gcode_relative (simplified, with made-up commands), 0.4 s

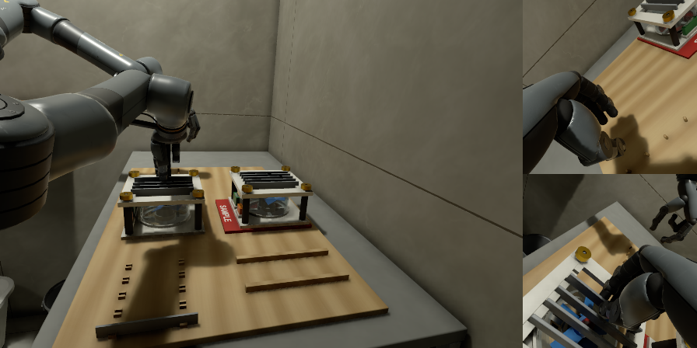R 462 137 936, 1 6 -100, -10 99 6, 0, tips 17 39 123, 24 54 124, 6 53 124, -14 42 56. L 508 417 971, 0 0 -100, -99 17 0, 30, tips 17 -23 123, 26 -70 125, 6 -70 125, -13 -40 67. Base. Camera 500 -567 1171, 26 92 -31, 97 -25 7

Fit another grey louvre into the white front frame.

T1 G91 G1 X-0.2 Y-0.2 Z-5.6
T2 G91 G1 X0.0 Y0.0 Z0.0 A0.0 B0.0 C0.0 S29.9
